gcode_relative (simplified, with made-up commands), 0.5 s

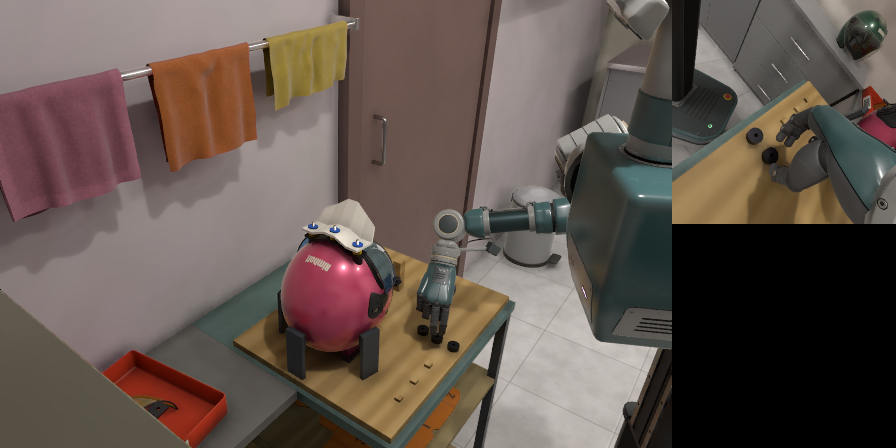R 249 -338 830, 1 0 -100, 17 99 1, 32, tips 15 24 124, 24 71 125, 6 71 125, -10 40 66, -22 39 60. Base. Camera 330 646 1639, 14 -86 -50, -99 -16 0

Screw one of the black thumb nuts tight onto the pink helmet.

G91 G1 X1.5 Y2.4 Z-33.9
